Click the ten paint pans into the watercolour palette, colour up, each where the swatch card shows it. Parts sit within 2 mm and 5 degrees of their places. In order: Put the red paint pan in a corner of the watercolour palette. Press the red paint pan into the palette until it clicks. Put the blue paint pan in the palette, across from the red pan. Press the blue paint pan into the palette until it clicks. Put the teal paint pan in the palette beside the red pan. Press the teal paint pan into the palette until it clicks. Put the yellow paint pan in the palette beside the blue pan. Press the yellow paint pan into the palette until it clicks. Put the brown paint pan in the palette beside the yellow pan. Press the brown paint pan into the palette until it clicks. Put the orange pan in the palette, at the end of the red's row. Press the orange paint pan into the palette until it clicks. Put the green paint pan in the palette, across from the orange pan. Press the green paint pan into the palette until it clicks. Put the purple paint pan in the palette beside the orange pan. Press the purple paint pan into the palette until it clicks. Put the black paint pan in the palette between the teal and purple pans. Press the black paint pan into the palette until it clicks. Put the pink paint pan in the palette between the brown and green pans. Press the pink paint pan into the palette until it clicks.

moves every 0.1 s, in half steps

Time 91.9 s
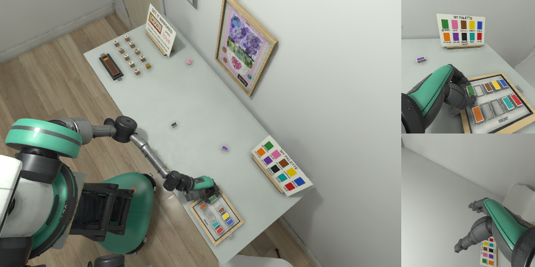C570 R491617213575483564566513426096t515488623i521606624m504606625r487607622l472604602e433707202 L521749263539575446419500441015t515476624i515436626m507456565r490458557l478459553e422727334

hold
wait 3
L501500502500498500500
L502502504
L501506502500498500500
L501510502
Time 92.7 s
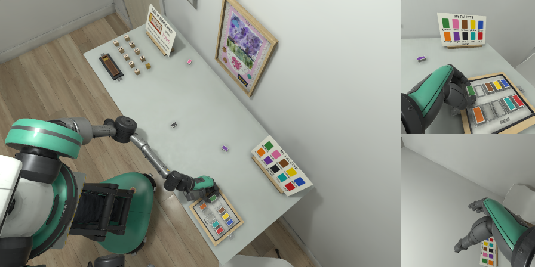C570 R491617213575483564566513426096t515488623i521606624m504606625r487607622l472604602e433707202 L521750263539575447420500441015t515476624i515436626m507456565r490458557l478459553e422727334

L500510500
L500508500
hold
Lt499491499
hold
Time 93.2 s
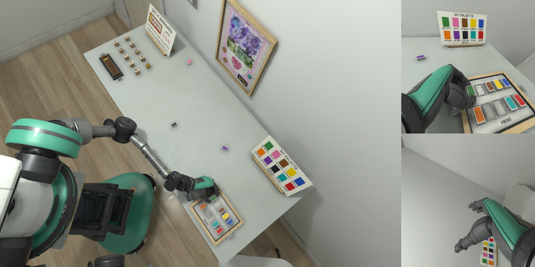C570 R491617213575483564566513426096t515488623i521606624m504606625r487607622l472604602e433707202 L522752263540575447420500441015t515476625i515436626m507456565r490458557l478459553e422727333

hold
hold
L500502500t500493498i501507498
Lt500498500i500502500
Lt500501500i500499500
Lt500501500i500499500
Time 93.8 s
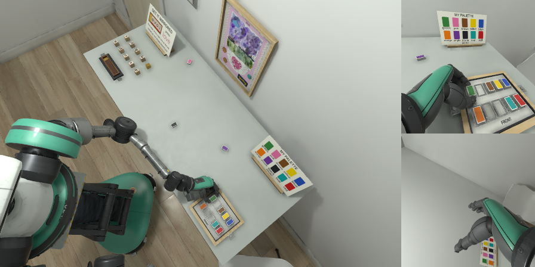C570 R491617213575483564566513426096t515488623i521606624m504606625r487607622l472604602e433707202 L521752263540575447420500441017t515477625i515435626m507456565r490458557l478459553e421727333

Lt500502500i500498500
Lt500502500i500498500
Lt500505500i500493500m500500502r500500501l500501501
Lt500508499i500491499m500499504r500500503l500500502
Lt500508499m499500506r500501504l501502505
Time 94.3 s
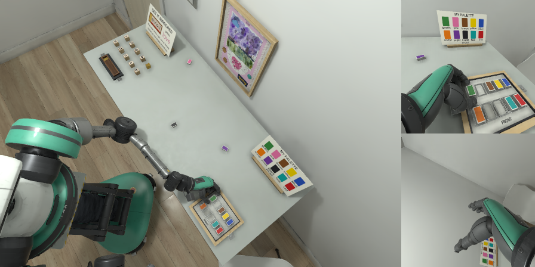C570 R491617213575483564566513426096t515488623i521606624m504606625r487607622l472604602e433707202 L522752263539575447420500441028t515484624i515426626m507455568r490458560l478459554e421727333

Lt500504500i500497500m499500506r500500504
L500496500t500498500i500499500m500501505r500500503l500500502
L500486500t500495500r500500502l500500502
L500474500r500500502
L497470499499500503500t500497500
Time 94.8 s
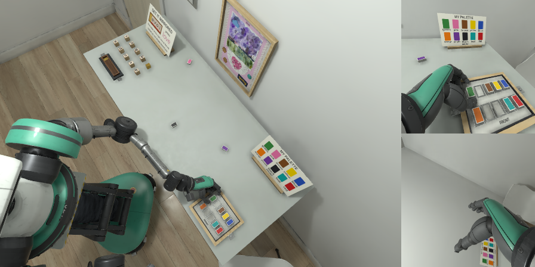C570 R491617213575483564566513426096t515488623i521606624m504606625r487607622l472604602e433707202 L521749263539575447420500441026t515482624i515425625m507457574r490458564l478461559e422727333

L494472496497500503500r500501501
L484480487495500509500r500501501e505494502
L473488481490500513500e504498500
L473498481487500516500r500501501
L479506485489500515500
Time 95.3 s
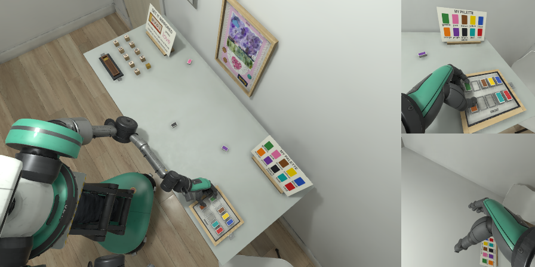C570 R491617213575483564566513426096t515488623i521606624m504606625r487607622l472604602e433707202 L516746260532574441420488441025t515481624i515425625m507457574r490460566l479461559e423726334

L489514494493500509500
L497522499
L501530502
L503534501
L500540500
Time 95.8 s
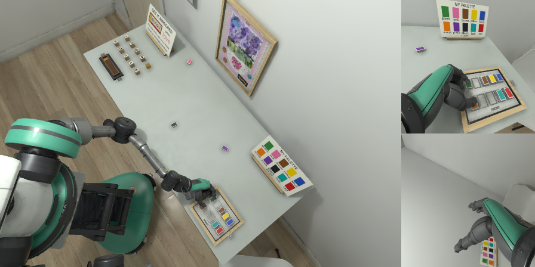C570 R491617213575483564566513426096t515488623i521606624m504606625r487607622l472604602e433707202 L516749260532573440421486441023t515481624i517429625m507457574r490460566l479461559e421727333

L499544498i498496501
L498542496i497494501
Li497492502
Li495490502
Li495489502
Li494488502
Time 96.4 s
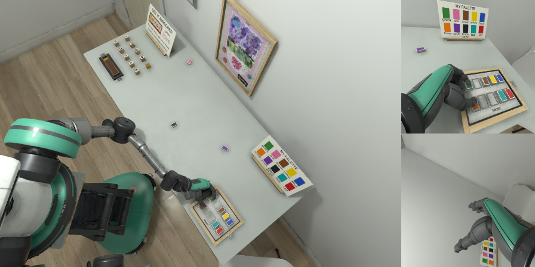C570 R490617213575483564566513426096t515488623i521606624m504606625r487607622l472604602e433707202 L516749260534572440420488441022t515481624i518431624m507457574r490460566l479461559e421728333

L498534494i494487502
L498522494i494486502
L498502496i493485502
L501476497i493486501e513488501
L500446500499500498500i494487500e514486507
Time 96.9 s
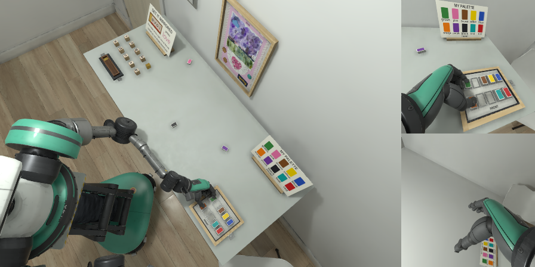C570 R491617212575483564566514426096t515488623i521606624m504606625r487607622l472604602e433707202 L516746259531574440421486441029t515481624i512417626m507457574r490460566l479461559e422727333

L501418502498500484500i498496499e507486512
L494414502496498476500i502507499e499492513
L496422500496498476500i503510499
L495442498499500481500
L499460498500500489500
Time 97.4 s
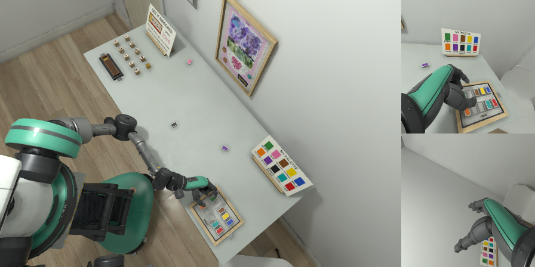C570 R491617213575483564566513426096t515488623i521606624m504606625r487607622l472604602e433707202 L515727259544566439420499441025t515481624i515424625m507457574r490460566l479461559e423725336

L500478500500500494500
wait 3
L500500500
hold
hold
B499503499
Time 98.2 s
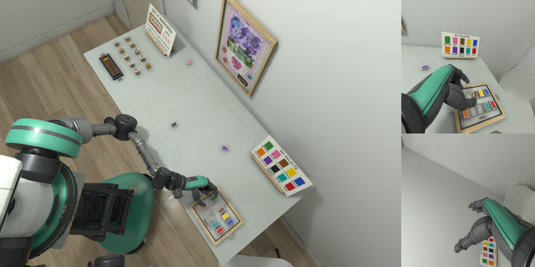C570 R491617213575483564566513426096t515488623i521606624m504606625r487607622l472604602e433707202 L516725259545565439420500440025t515481624i515425625m507457574r490460566l479461559e423725336

B495511495
B491523489
B487533485
B486537483
B486535484
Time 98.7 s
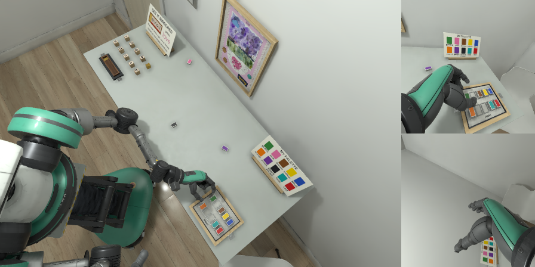C570 R487617220578483561563513423096t515488623i521606624m504606625r487607622l472604602e428707212 L513725266543565437418500443025t515481624i515425625m507457574r490460566l479461559e423725346

B489527487
B494515493
hold
hold
hold
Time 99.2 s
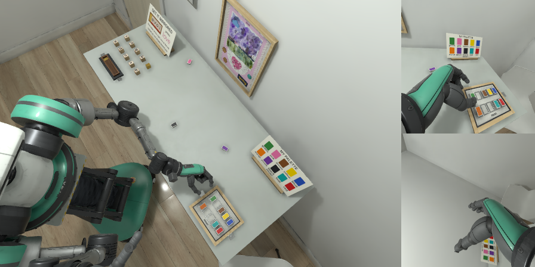C570 R484617225579483559561514422096t515488623i521606624m504606625r487607622l472604602e425707218 L511726270541565436416500446025t515481624i515425625m507457574r490460566l479461559e423725352

hold
hold
hold
hold
hold
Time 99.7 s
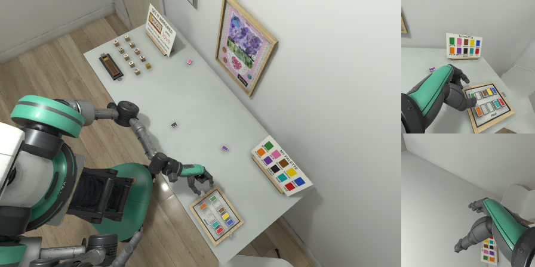C570 R484617225579483559561513422096t515488623i521606624m504606625r487607622l472604602e425707218 L511725270542565436416500445025t515481624i515425625m507457574r490460566l479461559e423725352

L501510502502504499500
L504522509503508501500
L510530520506514500500
L517530530509522501500
L525530544513530499500
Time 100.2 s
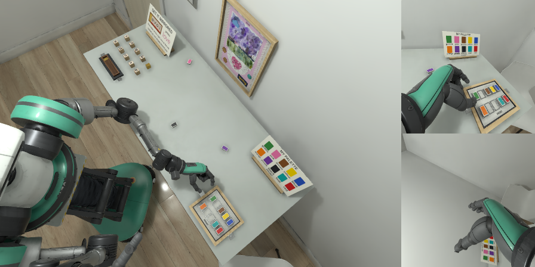C570 R484617225579483559561513422096t515488623i521606624m504606625r487607622l472604602e425707218 L513731273535568436411502454025t515481624i515425625m507457574r490460566l479461559e422723357

L529524555513534501500
L532520561515536500500
L532514562515536500500
L535512563515538500500
L535510563515538500500
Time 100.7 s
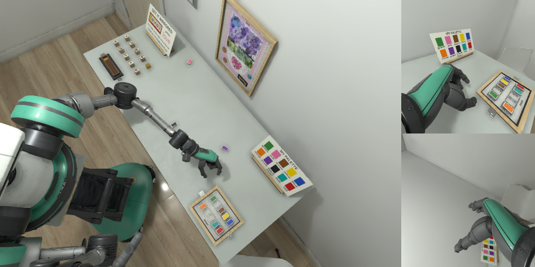C570 R484617225579483559561513422096t515488623i521606624m504606625r487607622l472604602e425707218 L520737288515576437401506484025t515481624i515425625m507457574r490460566l479461559e423712369

L535510563515536500500
L533508564515536500500
L532508562515536500500
L532508562515538500500
L533510560515538500500
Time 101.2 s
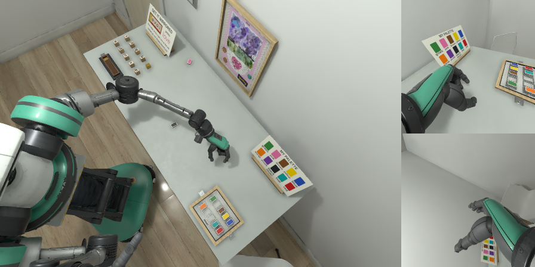C570 R484617225579483559561513422096t515488623i521606624m504606625r487607622l472604602e425707218 L527739303498583445401505513025t515481624i515425625m507457574r490460566l479461559e429704370

L533512558514538498500
L532514556514536498500
L529516555515534500500
L524518547513530499500
L516522534511524500500
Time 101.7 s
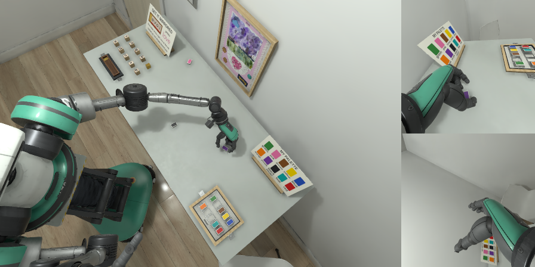C570 R484617225579483559561513422096t515488623i521606624m504606625r487607622l472604602e425707218 L535743319481589459411502545025t515481624i515425625m507457574r490460566l479461559e440699358

L511522521508516499500
L505518511506508500500
L502510506
hold
hold
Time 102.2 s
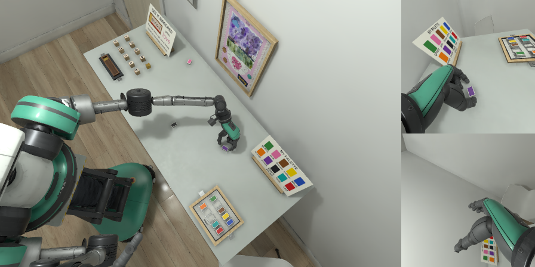C570 R484617225579483559561513422096t515488623i521606624m504606625r487607622l472604602e425707218 L537747322478591464415500552025t515481624i515425625m507457574r490460566l479461559e445696351

L500500500
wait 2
L502506499500502500500
L504512498
L505516496500502500500
L503520497
